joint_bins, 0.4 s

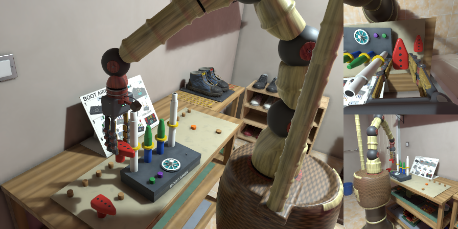R joints -36 6 30 93 0 50 34, 471 317 248, 0 0 -100, -3 100 0, 49. Torso joints 252. Camera -85 816 741, 51 -73 -45, -80 -60 6

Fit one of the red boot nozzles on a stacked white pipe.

134 117 110 119 127 165 129 69 128
